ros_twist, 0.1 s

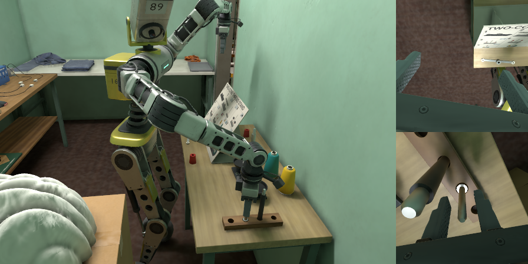R 478 -379 69, -1 0 -100, -7 -100 0, 34. L 313 463 436, 0 0 -100, 0 -100 0, 110. Base. Camera 412 -1095 689, -13 89 -44, 99 16 2

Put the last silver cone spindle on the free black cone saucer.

right_twist: {linear: {x: 0.000, y: 0.004, z: -0.074}, angular: {x: 0.00, y: 0.00, z: 0.00}}
right_gripper: {position: 0.034}
left_twist: {linear: {x: 0.000, y: 0.000, z: 0.000}, angular: {x: 0.00, y: 0.00, z: 0.00}}
left_gripper: {position: 0.110}
cmd_vel: {linear: {x: 0.000, y: 0.000}, angular: {z: 0.00}}
